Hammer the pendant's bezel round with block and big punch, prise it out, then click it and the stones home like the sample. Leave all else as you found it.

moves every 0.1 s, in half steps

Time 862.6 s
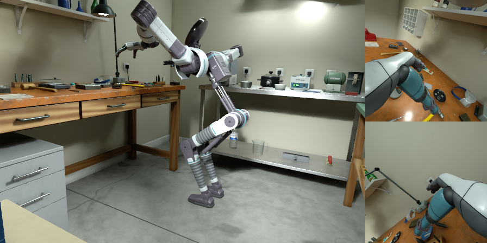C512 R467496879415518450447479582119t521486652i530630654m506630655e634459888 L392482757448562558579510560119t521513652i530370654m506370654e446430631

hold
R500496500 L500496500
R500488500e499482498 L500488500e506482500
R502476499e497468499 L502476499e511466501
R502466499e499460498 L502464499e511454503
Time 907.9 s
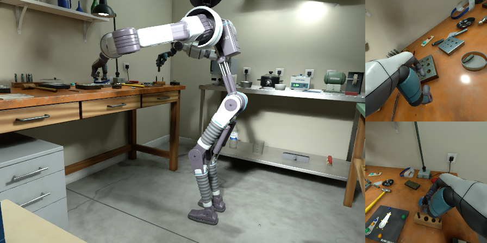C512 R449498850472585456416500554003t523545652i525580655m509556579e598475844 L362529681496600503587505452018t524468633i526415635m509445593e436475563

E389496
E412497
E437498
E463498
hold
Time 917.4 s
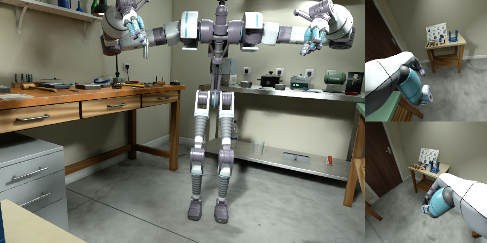C512 R464478527551585490480500402003t521544653i523579654m509556579e391472656 L628485511470595493510510599018t524468633i526415635m509445593e727453623

hold
B500500503
B500500508
B500500513
B500500518
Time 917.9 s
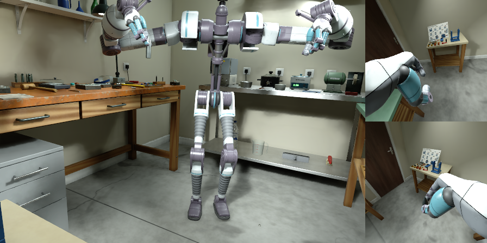C512 R468478525552585491483500402003t521544653i523579654m509556579e391472652 L633485513470595493507510599018t524468633i526415635m509445593e728453626

B500500523
B500500529
B500500534
B500500539
B500500543
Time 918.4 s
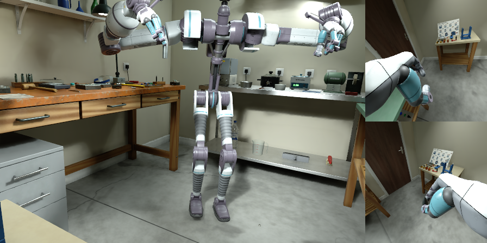C512 R488478514552585498495500400003t521544653i523579654m509556579e395472633 L653485523471595489495510599018t524468633i526415635m509445593e733453646

B500500548
B500500553
B500500557
B500500561
B500500565
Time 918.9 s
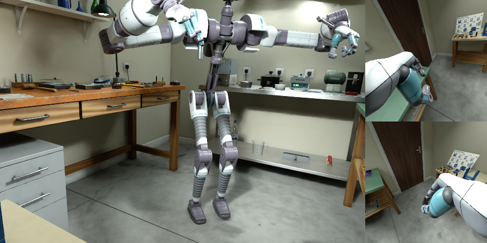C512 R524478502551585509517500401003t521544653i523579654m509556579e408472600 L683485546474595483474510596018t524468633i526415635m509445593e736453681

B500500569
B500500571
B500500574
B500500577
B500500579
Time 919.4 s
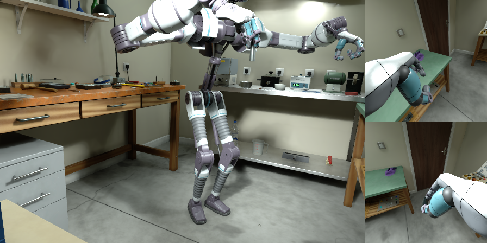C512 R574478499547585523543500410003t521544653i523579654m509556579e435472561 L715485585480595476448510585018t524468633i526415635m509445593e728453729

B500500581
B500500583
B500500584
B500500585
B500500586
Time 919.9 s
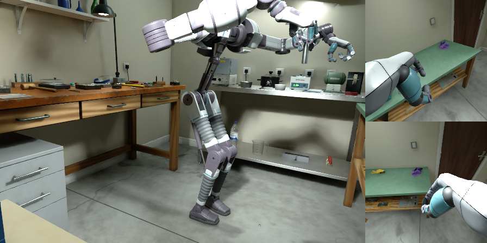C512 R630478512537585537570500428003t521544653i523579654m509556579e478472527 L737485638488595471424510564018t524468633i526415635m509445593e704453778

B500500586
B500500585
B500500585
B500500585
B500500583
